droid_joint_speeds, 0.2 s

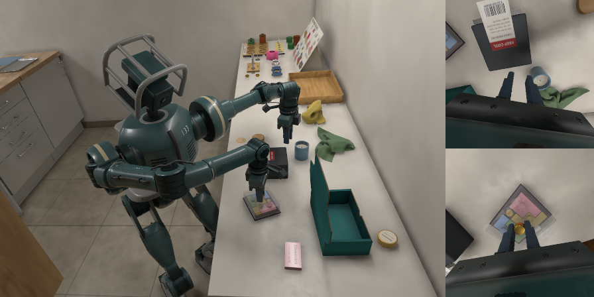R joints 102 -17 -99 74 -75 81 -123, 363 179 54, 1 1 -100, 53 -85 0, 21. L joints -49 81 76 126 101 -115 -129, 276 423 140, 1 0 -100, -37 93 0, 25. Torso joints 266. Base. Camera 952 -368 851, -67 46 -58, 63 77 -11

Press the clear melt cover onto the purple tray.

[-0.02, 0.00, -0.02, 0.00, -0.02, -0.02, 0.00, 0.87, 0.00, 0.00, 0.00, 0.00, 0.00, 0.00, 0.00, 0.77, 0.000, 0.000, 0.000, 0.00]
